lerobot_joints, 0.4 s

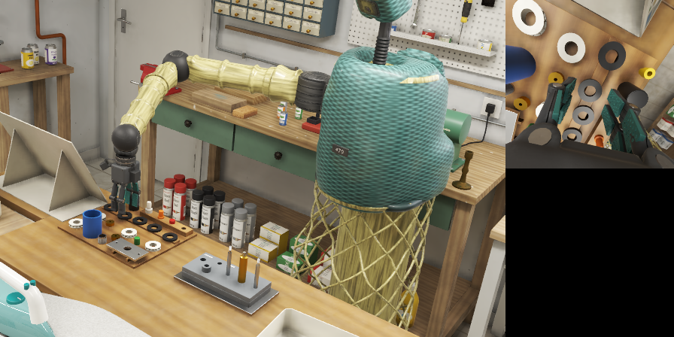R joints 94 70 72 104 -92 -76 -70, 687 -472 62, -1 0 -100, -97 -23 1, 57. Torso joints 684. Camera 1878 1053 1042, -70 -59 -39, -67 74 9
{"j1.pos": 93.6, "j2.pos": 70.0, "j3.pos": 72.2, "j4.pos": 103.5, "j5.pos": -92.1, "j6.pos": -76.0, "j7.pos": -70.0, "grip.pos": 51, "t1.pos": 683.9}

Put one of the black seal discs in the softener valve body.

{"j1.pos": 92.8, "j2.pos": 69.7, "j3.pos": 71.2, "j4.pos": 103.2, "j5.pos": -92.7, "j6.pos": -74.2, "j7.pos": -70.0, "grip.pos": 51, "t1.pos": 683.9}
